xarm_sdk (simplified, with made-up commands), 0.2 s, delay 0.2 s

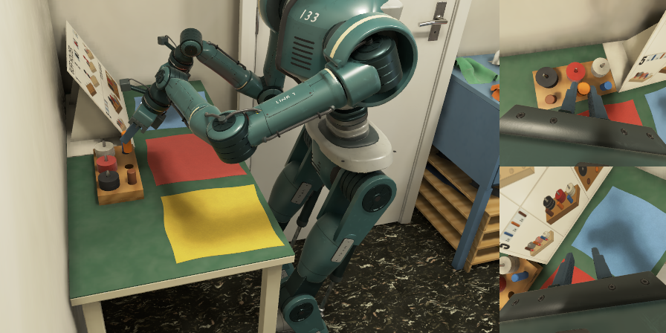R 384 -372 913, 38 -37 -85, -70 -71 0, 34. L 511 -136 910, 55 -26 -79, -42 -91 1, 21. Base. Camera 572 1035 1583, -27 -79 -55, -95 30 4
right.set_servo_cartesian([384.0, -371.6, 912.7, 179.9, -32.1, -44.8])
right.set_gripper_position(260)
left.set_servo_cartesian([511.3, -136.4, 910.4, 179.2, -37.5, -24.3])
left.set_gripper_position(160)
base.move(0.0, 0.0, 0.0)

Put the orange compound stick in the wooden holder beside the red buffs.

right.set_servo_cartesian([384.0, -371.5, 912.7, 180.0, -32.1, -44.8])
left.set_servo_cartesian([511.2, -141.7, 875.6, 179.2, -37.7, -24.3])
left.set_gripper_position(123)
base.move(-0.1, 0.0, 0.0)
